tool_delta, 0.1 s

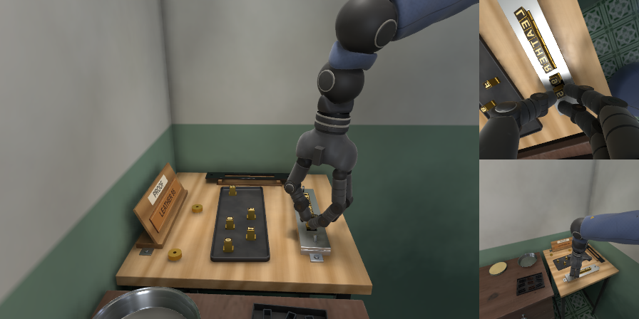R 141 349 586, -11 99 0, 83 9 -55, 4, tips 0 -14 176, 15 16 178, -15 9 177. Base. Camera 406, -1 36 93, 100 1 0

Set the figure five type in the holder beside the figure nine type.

R503499502500500500496t500503499i500496499m500500500 B500500500
